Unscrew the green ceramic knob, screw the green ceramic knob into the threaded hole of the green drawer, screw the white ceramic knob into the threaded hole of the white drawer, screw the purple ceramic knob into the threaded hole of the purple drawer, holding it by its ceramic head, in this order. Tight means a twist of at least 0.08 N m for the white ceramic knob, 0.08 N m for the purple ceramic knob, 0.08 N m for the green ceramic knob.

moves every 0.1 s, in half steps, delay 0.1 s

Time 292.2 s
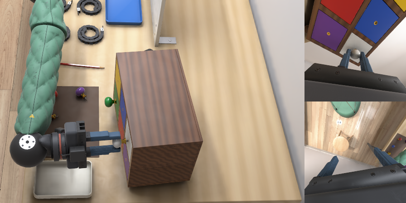C553 R356710441500600500579500562110e258663363 L509766417599501516499401514029e448740533

L498494502617500517500e508450471
L498494502619500518500
L498494502619500518500
L498494502617500517500e501454464
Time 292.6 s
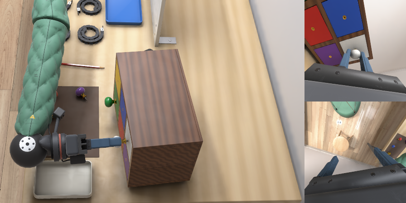C553 R356710441500600500579500562110e258663363 L509766417599500516511426434029e451729531

L498494502617500517500
L498494500616500519500
L498494500618500520500e496450460
L498494500618502520500
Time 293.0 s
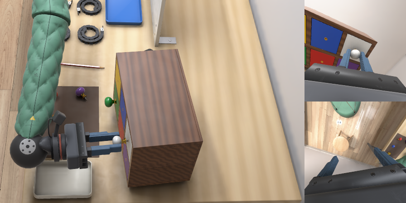C553 R356710441500600500579500562110e258663363 L509766418599500517517505402029e452717526

L498494500616502519500
L498494500615500519500e490456459
L498494500616500519500
L498494500618500520500
